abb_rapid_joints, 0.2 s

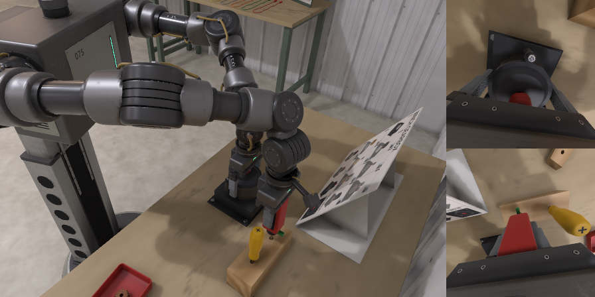R joints 105 8 -130 59 -65 32 -14, 662 -194 997, 0 0 -100, -39 -92 0, 42. L joints 95 -9 -117 66 -66 15 -35, 559 -19 911, 0 0 -100, -38 -93 0, 110. Torso joints 773. Base. Camera 662 -694 1616, -19 74 -65, 97 26 2
T_ROB_R: MoveAbsJ [105.5,7.8,-129.6,59.0,-64.5,31.7,-13.9], vmax, fine, tool0;
T_ROB_R: g_MoveTo 41.8;
T_ROB_L: MoveAbsJ [94.9,-9.2,-116.6,66.0,-66.4,15.1,-34.7], vmax, fine, tool0;
T_ROB_L: g_MoveTo 109.9;
Set_torso [773.1];
Set_base [0.0,0.0,0.0];

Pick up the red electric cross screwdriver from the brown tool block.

T_ROB_R: MoveAbsJ [107.5,8.1,-129.3,59.8,-65.8,33.2,-14.2], vmax, fine, tool0;
T_ROB_R: g_MoveTo 31.7;
T_ROB_L: MoveAbsJ [96.9,-8.9,-116.4,67.8,-66.7,16.3,-33.5], vmax, fine, tool0;
Set_torso [774.1];
